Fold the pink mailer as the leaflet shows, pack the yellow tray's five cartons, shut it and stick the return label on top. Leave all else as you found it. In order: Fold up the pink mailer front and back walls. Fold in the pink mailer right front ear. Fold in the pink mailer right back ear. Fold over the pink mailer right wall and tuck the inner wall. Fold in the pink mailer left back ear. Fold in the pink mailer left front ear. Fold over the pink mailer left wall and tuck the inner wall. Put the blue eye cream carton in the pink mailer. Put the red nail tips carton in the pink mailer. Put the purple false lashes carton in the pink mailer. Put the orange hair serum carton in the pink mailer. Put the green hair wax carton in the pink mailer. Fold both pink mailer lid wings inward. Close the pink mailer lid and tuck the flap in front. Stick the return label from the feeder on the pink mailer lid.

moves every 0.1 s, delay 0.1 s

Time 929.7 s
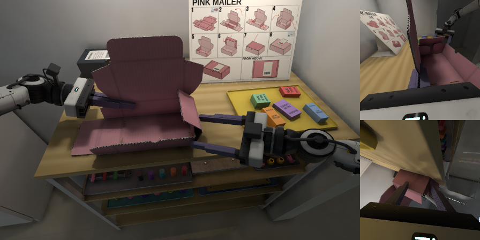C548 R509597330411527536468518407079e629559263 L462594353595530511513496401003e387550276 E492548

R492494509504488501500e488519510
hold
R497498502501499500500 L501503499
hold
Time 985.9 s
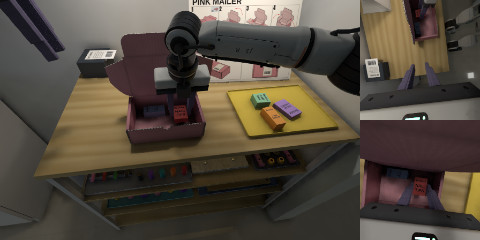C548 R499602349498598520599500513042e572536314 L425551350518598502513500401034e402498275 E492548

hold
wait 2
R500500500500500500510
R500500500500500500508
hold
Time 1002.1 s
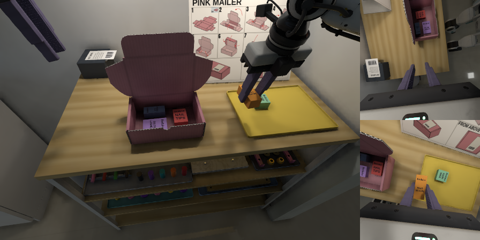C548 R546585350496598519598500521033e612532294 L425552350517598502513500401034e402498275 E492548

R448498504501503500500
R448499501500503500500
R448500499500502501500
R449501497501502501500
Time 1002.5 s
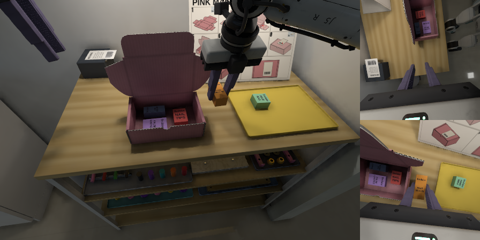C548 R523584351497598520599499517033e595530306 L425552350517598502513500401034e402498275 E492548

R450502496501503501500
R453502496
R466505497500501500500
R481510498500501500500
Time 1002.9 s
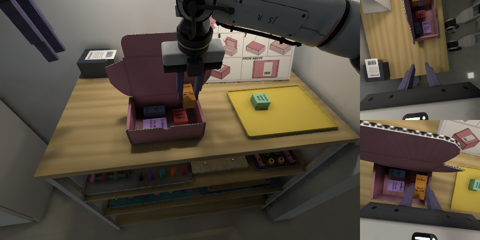C548 R502585349497598520599500514033e577529313 L425552350517598502513500401034e402498275 E492548

R492518499
R497523500
R500522500
R500519500
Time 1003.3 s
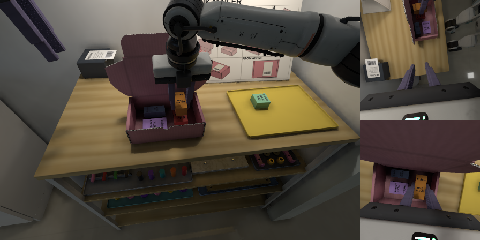C548 R499593349498598520599500513033e572532314 L425552350517598502513500401034e402498275 E492548

R500517500
R500516500
R500510500
hold
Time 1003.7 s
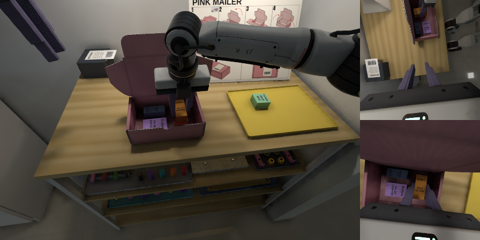C548 R499601349498598520599500513033e572536314 L425552350518598502513500401034e402498275 E492548

hold
R500501499500500500510
R500501499500500500508
hold
hold
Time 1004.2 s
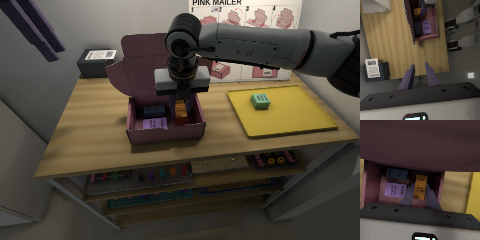C548 R499601349497598521599500513044e572537314 L425552350518598502513500401034e402498275 E492548

R500497501
R500480501
R500464500
R503463500
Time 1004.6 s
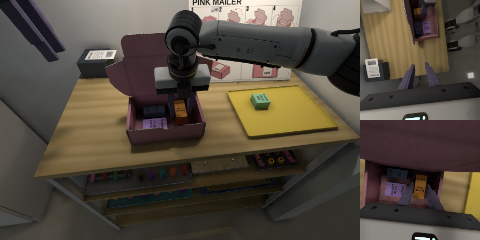C548 R499598349497598520599500513041e572535314 L425552350518598502513500401034e402498275 E492548

R506471500
R511482501
R518490502
R533497503500501500500
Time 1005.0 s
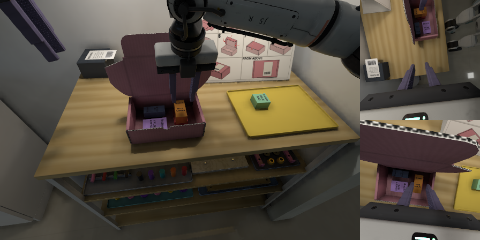C548 R501585349497598521599500513041e574529313 L425552350518598502513500401034e402498275 E492548

R545499505
R550500506499501500500
R550500506499502500500e537500484
R549499508e535498482
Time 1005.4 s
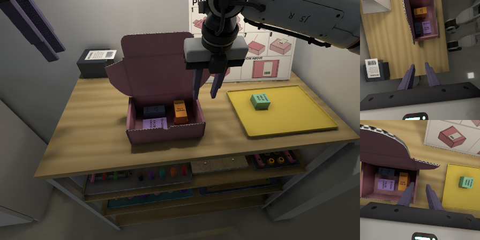C548 R519584351497598520599500512041e589530309 L425552350518598502513500401034e402498275 E492548

R548497511500501499500
R548496515500501499500
R547495519500502500500
R545494521500502500500
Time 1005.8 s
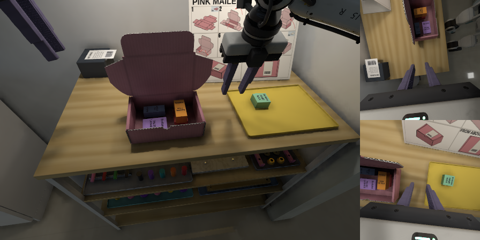C548 R540582356498598520599500510041e603529301 L425551350518598502513500401034e403498276 E492548

R541494521
R525496513500501499500
R508499504
hold
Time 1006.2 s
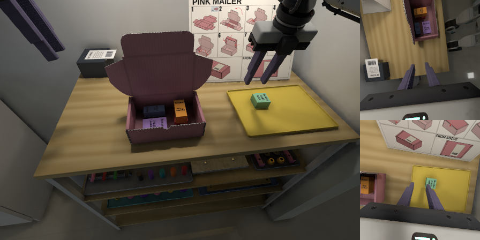C548 R557580364498598520600501508041e608530297 L425551350518598502513500401034e402498275 E492548

R500500500
R502501501500500500528
R512508503
R523517506501501500500
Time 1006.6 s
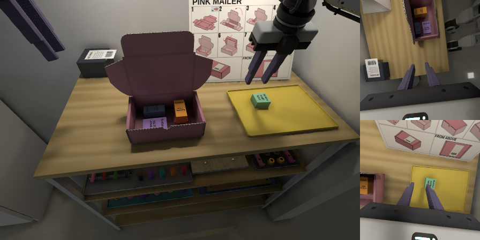C548 R557580364498598520600500508041e608530297 L425551350518598502513500401034e403498275 E492548

R526522507
R522523505
R515524503
R509525502
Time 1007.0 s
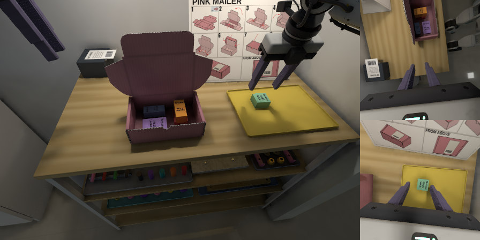C548 R568590367498598521600500507069e613535293 L425551350518598502513500401034e403498275 E492548

R504526502
R501525501
R500520500
R500515500
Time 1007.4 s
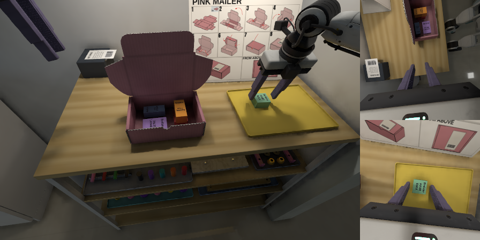C548 R570600368499598521600500507069e614538292 L425551350518598502513500401034e403498275 E492548

R500509500
hold
hold
hold
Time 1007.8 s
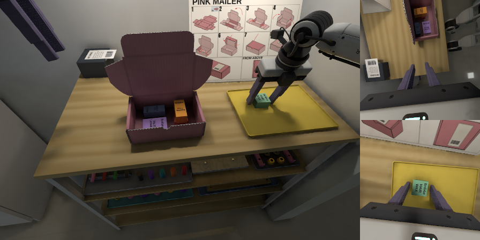C548 R569604368499598521600500507069e614539292 L425551350518598502513500401034e403498275 E492548

hold
R500499500500500500460
R500500500500500500460
R500500500500500500460
R500500500500500500460
R500500500500500500460
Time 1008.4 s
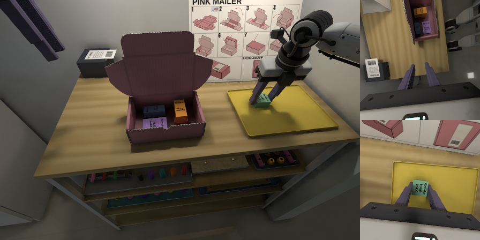C548 R569604368499598521600500507048e614539292 L425551350518598502513500401034e403498275 E492548

R500500500500500500490
R500500500500500500490
R500500500500500500490
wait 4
R500479500
R498459499
R491456495e497481502
R481466491500499500500
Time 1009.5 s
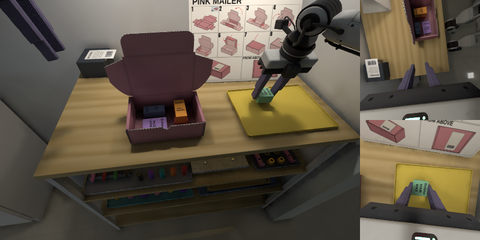C548 R569595367498598521600500507047e614536292 L425551350518598502513500401034e402498275 E492548

R467478487
R455488482499499500500
R450494480
R448497480500498500500
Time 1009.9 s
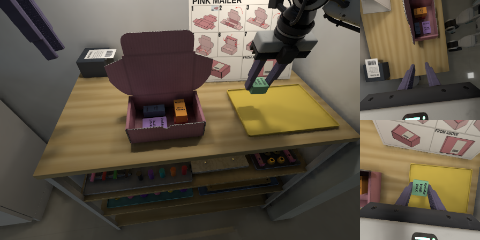C548 R556584362498598521600500508047e610531296 L425551350518598502513500401034e403497276 E492548

R448499480
R447499482
R447499484
R446500486500499500500
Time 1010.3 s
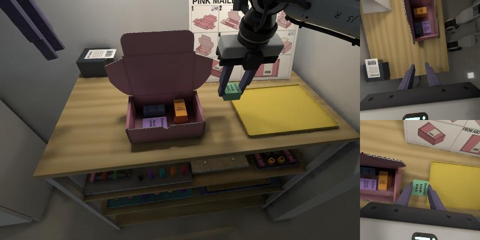C548 R533583353499598521600499510047e599529304 L425551350517598502513500401034e403497276 E492548

R446501487500498500500
R446501488
R446501489500499501500
R446501489
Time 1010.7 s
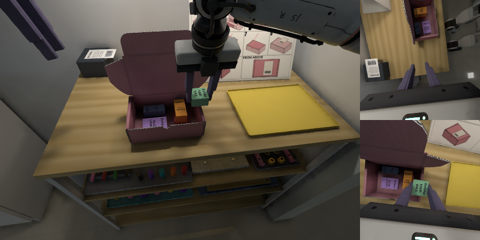C548 R506583346499598521599499511047e576527313 L425551350517598502513500401034e403497276 E492548

R446501489500499501500
R448501489
R462505492
R477510495
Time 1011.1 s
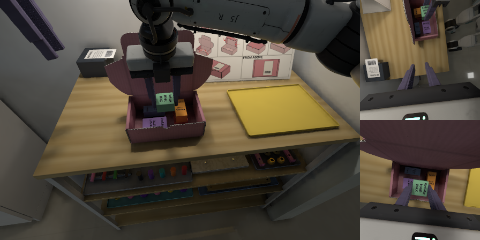C548 R485584342498598520599499512047e560527314 L425551350517598502513500401034e403497276 E492548

R490518498
R497524499
R499523500
R500520500
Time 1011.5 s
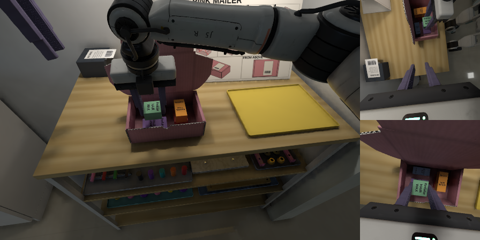C548 R479593341498598521599500512047e554532315 L425551350517598502513500401034e403497275 E492548

R500518500
R501517500
R500510500
hold
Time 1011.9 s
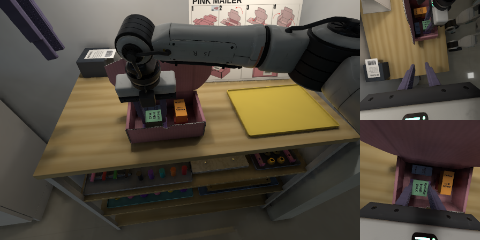C548 R479600341498598521599500512047e555534315 L425551350518598502513500401034e403497275 E492548

hold
R500501500500499500510 L500500500500500500495
R500501500500499500508
hold
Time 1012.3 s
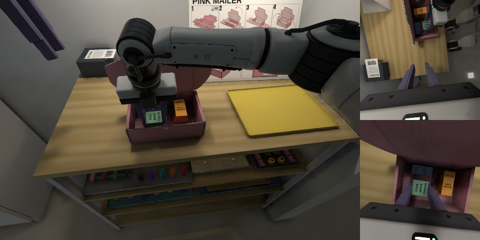C548 R479600341497598521599500513047e555535315 L425551350518598502513500401034e403497276 E492548

hold
hold
hold
R500497500
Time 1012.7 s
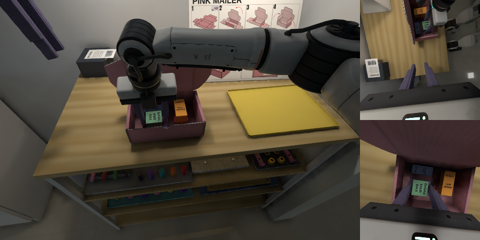C548 R479600341497598521599500513055e555535315 L425551350518598502513500401029e403497275 E492548

R500480500 L503501501
R501462500500501500500 L506502502
R504458500500502500500 L508501503
R508465501499504500500 L508501503
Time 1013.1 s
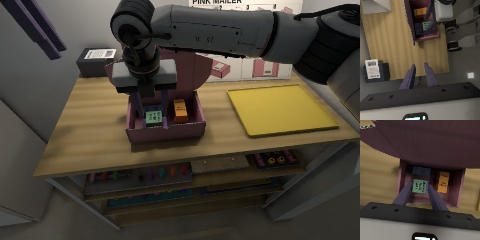C548 R479590341497598521599500512055e555531315 L427551351517598502513500401029e403498276 E492548

R518473503498509501500 L508502503
R528479504497514502500 L508502502
R533483504496517503500 L508501502
R534484504496517503500 L508501502
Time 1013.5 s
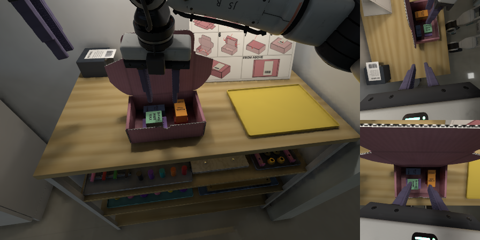C548 R489578342498598518600503496055e560525314 L430552352517598502513500401029e405498277 E492548

R534484504496517503500 L508502503
R534484505496517503500 L508502503
R534484505496517503500 L508501503e505497503
R533484504496517502500 L507501502
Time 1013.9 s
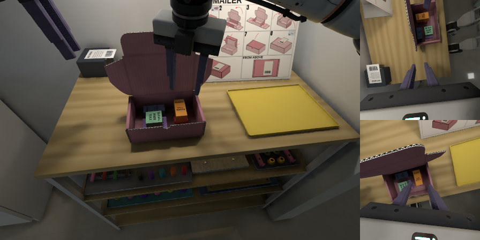C548 R504571344497599513595507470055e573523312 L434552353518598502513500401029e407498279 E492548

R530485504496517502500 L507501502
R526487506496517503500 L508502503
R522488507496517503500e514490493 L508501503
R517489507496517502500e509484493 L507501503
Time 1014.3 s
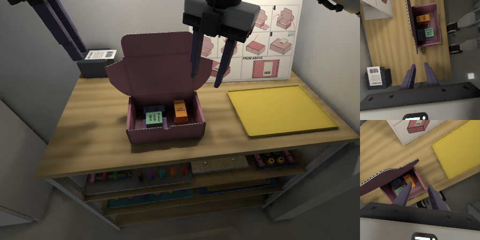C548 R516566346495600508584508446055e583522310 L437554354517598502513500401029e409498280 E492548

R513490507496517502500 L507501502
R510491508496517503500 L508502503
R507493508497517503500 L508502503
R504493509497517503500 L508501502
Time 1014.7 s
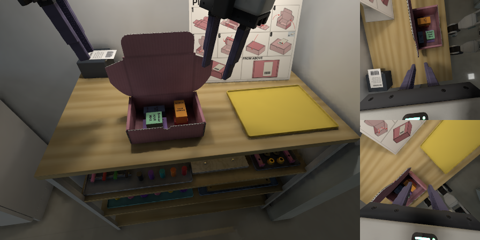C548 R522561350492600503564508423055e586517307 L441554356517598502513500401029e412499282 E492548

R501493509496517503500 L507501502
R500494509496517503500 L507501503
R499495510497517502500 L508502503
R499495511497517502500 L508501502
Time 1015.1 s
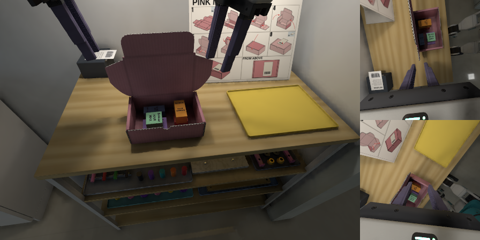C548 R522559353489599500544505410055e584517308 L444555356517598502513500401029e414499283 E492548

R499495512497517503500 L507501502
R498495515497517503500 L508501503
R496495525497514503500 L508501503
R496496532498510502500 L507502502
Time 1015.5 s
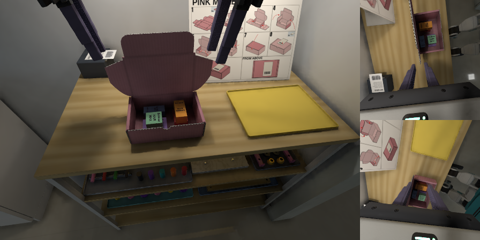C548 R521556360484599498520501402055e580516309 L447555358517598502513500401029e416500284 E492548

R497499522
R499500508501502500500
L501499500
hold
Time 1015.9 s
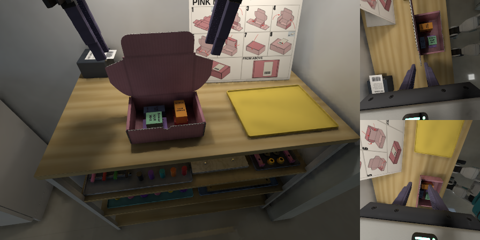C548 R520556367483598498512500401055e572515311 L449556358517598502513500401029e418500285 E492548

hold
R500510498501499500475 L502510498
R500520497 L505520496501500500500
R498523498 L505522498
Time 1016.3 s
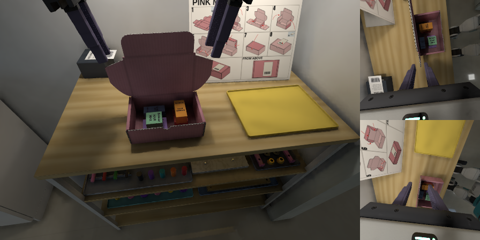C548 R520558367483599499513501401055e573516311 L450559358518598502513500401029e417501285 E492548

R497521499 L503520500
R496520500 L503520501
R497519500 L504519501
R498512500 L502512500
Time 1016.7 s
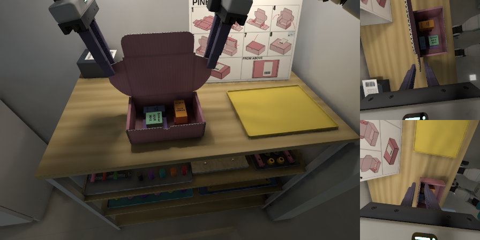C548 R519568367483599499513501401030e576521311 L451568357517598503513501401029e414503285 E492548

hold
hold
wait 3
L500499500
hold
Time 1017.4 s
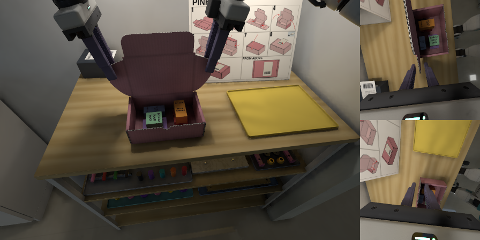C548 R519570367483599499513501401030e577522311 L452570357518598503513501401029e413504285 E492548

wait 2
R500500500500500500470 L500499500500500500471
hold
L500500500
hold
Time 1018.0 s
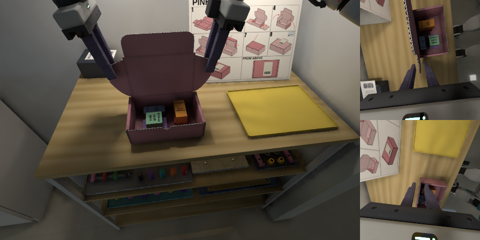C548 R519570367483599499513501401021e577522311 L452569357518598503513501401029e414504285 E492548

hold
R500500500
hold
hold
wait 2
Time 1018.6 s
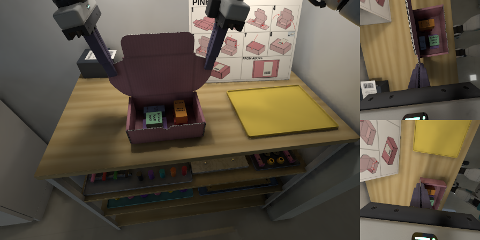C548 R519570366483599499513501401002e577522311 L452569357518598503513501401002e413504285 E492548

R500500497500508500500 L501500498500491500500e499492495
R500500495500516500500 L502500495500483500500
R499500494500518500500 L502500494500481500500
R499500494500518500500 L502500494499482500500
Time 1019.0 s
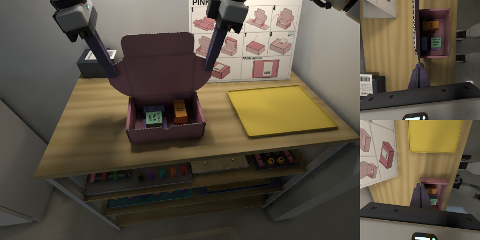C548 R519570365483598502498501400002e579522311 L452569356517598506529501404002e412501283 E492548

R499500494500519500500 L503500495499482500500e494498496
R498500494499519500500 L504500495499481500500
R498500495499519500500 L504500495498481500500
R497500495499519500500e504495497 L504500495498481500500
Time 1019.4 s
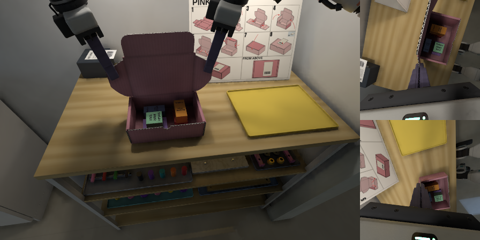C548 R518570362484598506470501405002e583522310 L453569354515598510554500416002e410498280 E492548

R497500495500519500500e503493497 L505500495499481500500e499496497
R497500495500519500500 L505500495499481500500e498497497
R496500495500519500500 L505500495499481500500e502495497
R496500495500519500500 L505500496499482500500
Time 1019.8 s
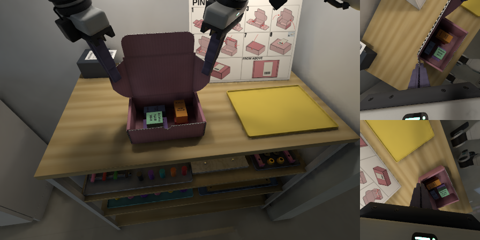C548 R517570360486599510444500417002e585520309 L455570352512598513576500435002e409496278 E492548

R496500495500518500500 L505500496499482500500
R496500496500518500500 L506500497499481500500e503498500
R495500496501519500500 L506500497500481500500e503498501
R495501496501519500500 L506500497500481500500
